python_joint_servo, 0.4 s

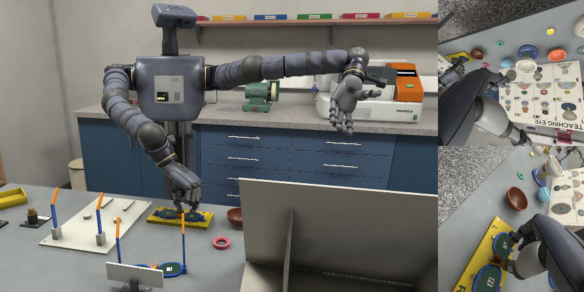R joints 79 -12 -89 26 103 -53 -50, 658 128 42, 10 -7 -99, 21 98 -5, 10, tips 13 29 124, 15 64 125, 7 43 74, -10 40 66, -21 39 60. L joints 99 15 86 63 133 102 -55, 635 585 310, 99 -2 -15, 14 47 87, 96, tips 15 12 123, 21 -106 124, 4 -106 125, -13 -107 122, -28 -104 102. Torso joints 708. Base. Camera 1429 229 462, -96 -1 -29, -2 100 0
right.servo_j([1.378, -0.207, -1.549, 0.457, 1.803, -0.929, -0.876])
right.gripper.move(0.010)
right.move_thumb(0.013, 0.029, 0.124)
right.move_index(0.015, 0.064, 0.125)
right.move_middle(0.007, 0.043, 0.074)
right.move_ring(-0.010, 0.040, 0.066)
right.move_little(-0.021, 0.039, 0.060)
left.servo_j([1.736, 0.255, 1.493, 1.098, 2.317, 1.788, -0.961])
left.gripper.move(0.096)
left.move_thumb(0.015, 0.012, 0.123)
left.move_index(0.021, -0.106, 0.124)
left.move_middle(0.004, -0.106, 0.125)
left.move_ring(-0.013, -0.107, 0.122)
left.move_little(-0.028, -0.104, 0.102)
torso.move(0.708)
base.move(0.000, 0.000, 0.000)

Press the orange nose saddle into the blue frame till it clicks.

right.servo_j([1.415, -0.146, -1.540, 0.578, 1.779, -0.943, -0.796])
right.move_thumb(0.018, 0.029, 0.125)
right.move_middle(0.007, 0.043, 0.073)
left.servo_j([1.738, 0.254, 1.492, 1.100, 2.316, 1.790, -0.961])
